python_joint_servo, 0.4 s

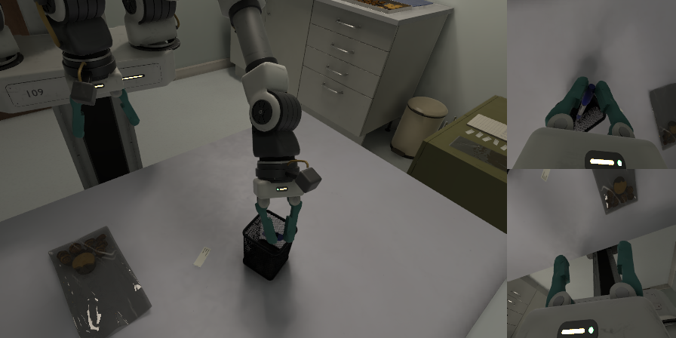R joints -29 16 -3 111 1 53 25, 403 -10 256, 0 0 -100, 0 -100 0, 72. L joints 15 57 17 75 10 18 -40, 667 176 149, 54 -21 -82, -36 -93 0, 10. Torso joints 665. Camera 903 -45 551, -63 43 -65, 51 86 7
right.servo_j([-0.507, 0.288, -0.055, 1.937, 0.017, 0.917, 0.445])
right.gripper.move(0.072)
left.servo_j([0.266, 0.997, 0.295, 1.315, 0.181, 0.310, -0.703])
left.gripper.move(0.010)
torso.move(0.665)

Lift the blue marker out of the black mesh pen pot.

right.servo_j([-0.429, 0.269, -0.013, 2.007, 0.156, 0.795, 0.246])
right.gripper.move(0.032)
left.servo_j([0.231, 0.797, 0.250, 1.361, 0.192, 0.486, -0.582])
left.gripper.move(0.000)
